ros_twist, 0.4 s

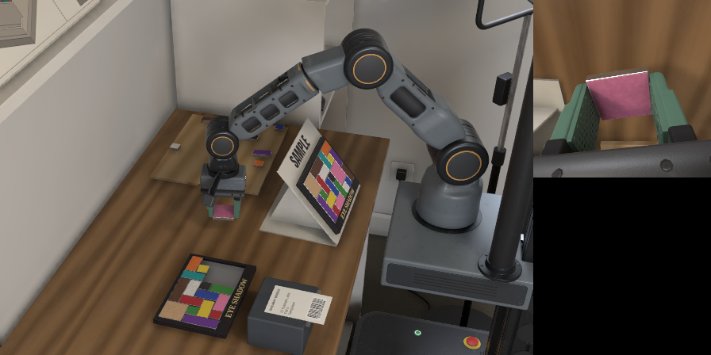R 544 155 64, 0 0 -100, 98 18 0, 46. Base. Camera 110 1479 1111, 20 -80 -57, -97 -25 1

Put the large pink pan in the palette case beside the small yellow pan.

twist: {linear: {x: -0.047, y: 0.221, z: -0.014}, angular: {x: 0.00, y: 0.00, z: -0.28}}
gripper: {position: 0.036}
cmd_vel: {linear: {x: 0.000, y: 0.000}, angular: {z: 0.000}}
